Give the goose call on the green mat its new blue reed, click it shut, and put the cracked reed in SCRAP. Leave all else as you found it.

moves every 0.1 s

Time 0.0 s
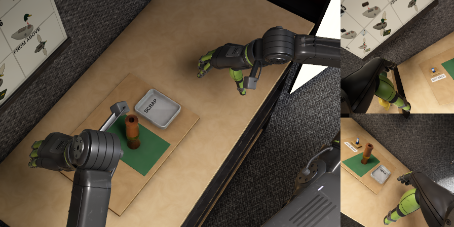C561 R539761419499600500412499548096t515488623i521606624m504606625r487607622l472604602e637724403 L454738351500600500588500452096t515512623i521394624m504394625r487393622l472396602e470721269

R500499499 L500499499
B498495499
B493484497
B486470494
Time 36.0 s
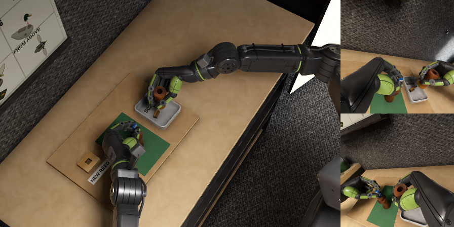C561 R497781415453560435419500559000t515538623i524552624m506552624r490545557l478542551e615763436 L485786398546549574583503445001t516460624i524444625m506444625r489458556l478458551e488768273

hold
L500500499
R500498498 Lt502489496i498507497m500506497
R498493495499500500500 Lt500496499i499502499m500502499
R495487491497500500500 Lt500501500i500499500m500499500
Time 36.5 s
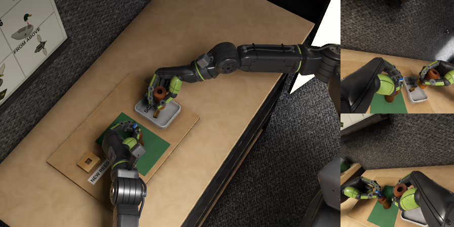C561 R497780415453560435419501559000t515538623i524552624m506552624r490545557l478542551e615763436 L485786398546549574583503445001t516461624i524444625m506444625r489458556l478458551e488768273

R491482487496500500500 Lt500503500i500497500m500496500
R489478485495500500500 Lt500505500i500495500m500495500
R488478482495500500500e483495501 L500499498t499511500i500489500m500489500r500500503l501502503
R486480479495500501500 L498496495i500492500m500493500r500501504l500501503
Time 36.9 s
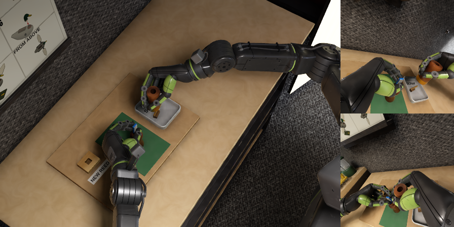C561 R493772409453554430419505559000t515538623i524552624m506552624r490545557l478542551e609762436 L485787398546549573583503445013t516466625i524438625m506438625r489458556l478459552e488768272

R484486476 L494491486t499506500i500496500r501502507l501502505
R483492474498500500500 L491488476500501500500r500500504l500501502
R483496475 L494494465499502499500r500500504l500500502
R485498478 L502503459499503498500r500500502l500500502
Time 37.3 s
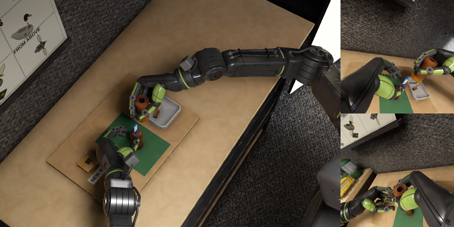C561 R486768400453551428419507558000t515538623i524552624m506552624r490545557l478542551e600764434 L482784391547549573583503444023t515472625i524434625m506434625r490459562l478460556e486764263

R490501484 L506507463498503498500r500500502
R494502491 L506505474r500500502
R498502496 L504503487499502500500r500500502l501500502
hold
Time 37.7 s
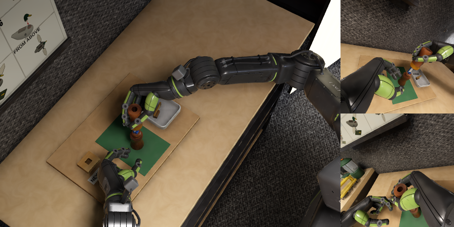C561 R482769394453551428419507558000t515538623i524552624m506552624r490545557l478542551e596765432 L484787377551550570581500441023t515472625i524434625m506434625r490459565l478460558e487762252

Lr500501501
Ll500501501
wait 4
L501499500
hold
hold
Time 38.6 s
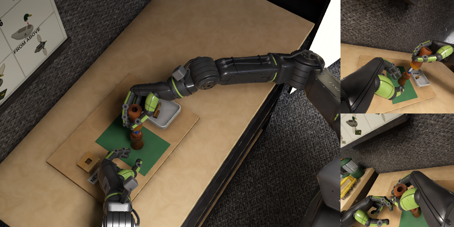C561 R482769394453551428419507558000t515538623i524552624m506552624r490545557l478542551e596765432 L484787377551550570581500441023t515472625i524434625m506434625r490460566l478461560e487761253

R501504500500499501500
R501510501500499502500
R501513501
R501513500
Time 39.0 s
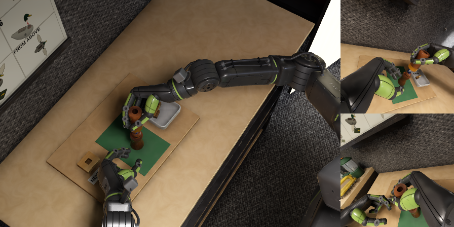C561 R482773394453550428419506558000t515538623i524552624m506552624r490545557l478542551e597767432 L484787377551550570581500441023t515472625i524434625m506434625r490460566l478461560e487761253

R501512499
R501511499
R501506499
hold
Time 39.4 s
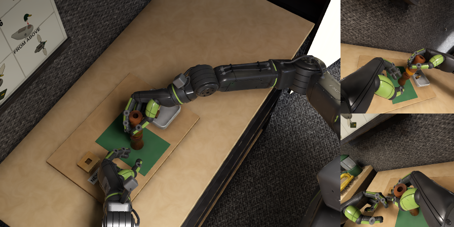C561 R482778394453551428419506558000t515538623i524552624m506552624r490545557l478542551e598769431 L484787377551550570581500441023t515472625i524434625m506434625r490460566l478461560e487761253

hold
R500499499499500500500
R500500499498501500500
R501502499
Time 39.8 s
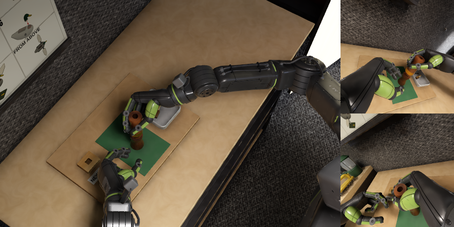C561 R482778394452549427419507558000t515538623i524552624m506552624r490545557l478542551e598770431 L484787377551550570581500441023t515472625i524434625m506434625r490460566l478461560e487761253

R501503499
R501504500
R501505500
R501505499
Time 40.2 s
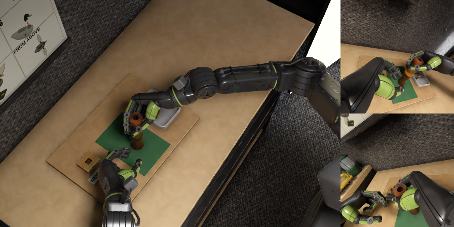C561 R482780394452549428419507558000t515538623i524552624m506552624r490545557l478542551e598771430 L484787377551550570581500441023t515472625i524434625m506434625r490460566l478461560e487761253

hold
hold
R501502499502500501500t499513495i499496499m500496498r500498500
R501506498503500502500t501528487i497488495m499489494l501500501
R501509498503500502500t504540475i495481490m499482488
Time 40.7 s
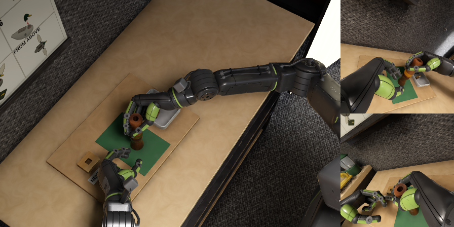C561 R482781394451550429419505559000t516540622i524551624m506552624r490544557l478542551e599772430 L484787377551550570581500441023t515472625i524434625m506434625r490460566l478461560e487761253

R501510498m499482488
R501510498501500500500t503537477m500482488
R501512498t502536478i495482490r500499499
R500511498l500500499
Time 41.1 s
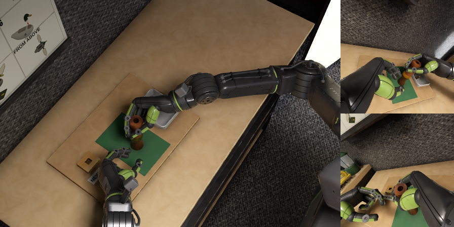C561 R482784394450551430419502559000t517542621i523550623m506550624r490544557l479542551e599773429 L484787377551550570581500441023t515472625i524434625m506434625r490460566l478461560e487761253

hold
R501504498
R501499499
R501495499
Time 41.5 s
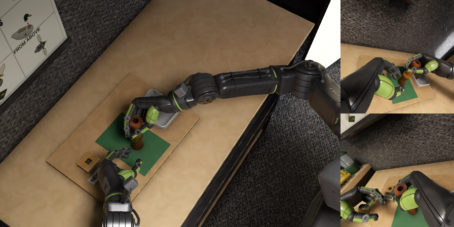C561 R482784394451552430419502559000t517542621i523550623m506550624r490545557l478542551e599773429 L484787377551550570581500441023t515472625i524434625m506434625r490460566l478461560e487761253

R501493499
R501496499t499531483i496486494m499486492
R501502499t497525488i497489496m499490494
hold
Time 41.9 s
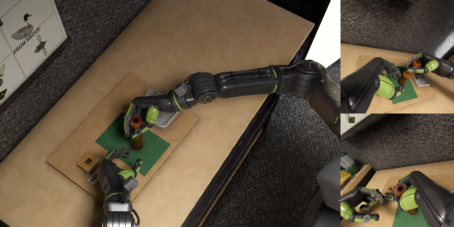C561 R482783394451551430419503559000t517541622i524551624m505551624r490545557l478542551e599773429 L484787377551550570581500441023t515472625i524434625m506434625r490460566l478461560e487761253

hold
hold
hold
hold
R502500500t498514494i498494497m502493496 L501498498
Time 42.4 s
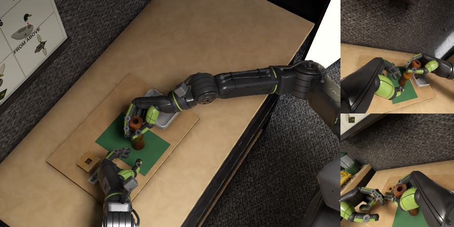C561 R482783394451551430419503559000t516540622i524551624m502552625r490544556l478542550e599773429 L484787377551550570581500441023t515472625i524434625m506434625r490460566l478461560e487761253

Rt500500501i500499500m500499500r500500501 L501496497
R502500501t500498500i500502500m499502500r500500501 L500495496
R502499501t500497500i500505500m499504500r500500501e501495503 L499495495
R502499502t499490500i500514500m498513499r500498502l500499501e501495503 L499494494
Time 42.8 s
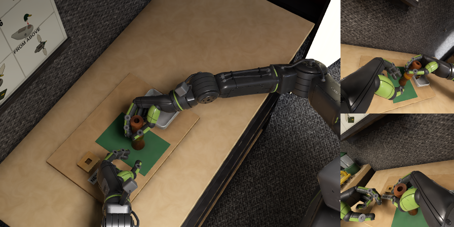C561 R483784395451551430419503559004t517536623i524554624m502556626r491544557l478542550e600772430 L484785375551550570581500441023t515472625i524434625m506434625r490460566l478461560e487760251

R502499502t498473501i500528501m500525499r499498504l500499503 L500493494
R502499501t498471501i500527501m502532497r500497507l500498506 L500493494
R503496501t499483501m504521500r499499504l500500505 L500493494
R504483503m504507500r500500502l500499503 L500494493
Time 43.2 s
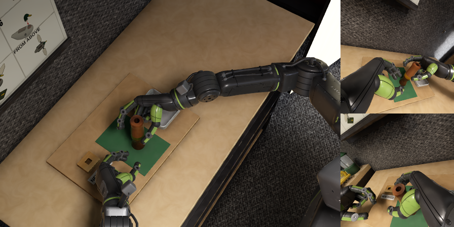C561 R484783395451551430419503559060t515509624i524582625m504586624r490541562l478540556e601771430 L483782373551550570581500441023t515472625i524434625m506434625r490460566l478461560e487759249

R506469506i500501500m503498501r500500502l500500502 L500494494
R516467514502500499500r500500502 L500494495
R528472524504500499500l501500502 L500494495
R537480531505500498500r500499501 L500495496
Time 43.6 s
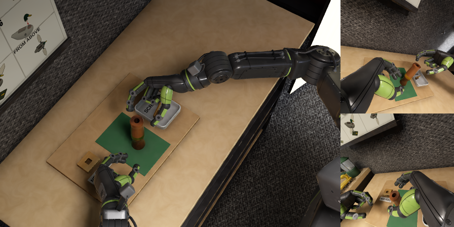C561 R492770404451555432419501559058t515510624i524583625m506584625r490542564l478540558e606764435 L483780370551550570581500441023t515472625i524434625m506434625r490460566l478461560e487757247

R539486532505500498500r500499501 L501496497
R533491526504500498500l500500501 L501497497
R524494518503499499500r500499501
R512496509 L499499498e499496500
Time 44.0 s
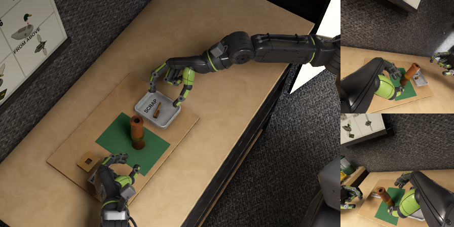C561 R504767414453559435419500559058t515510624i524582625m506583625r490540565l478539559e621757438 L483780370551550570581500441023t515472625i524434625m506434625r490460566l478461560e487756246

hold
R500499500 L500499499
hold
hold
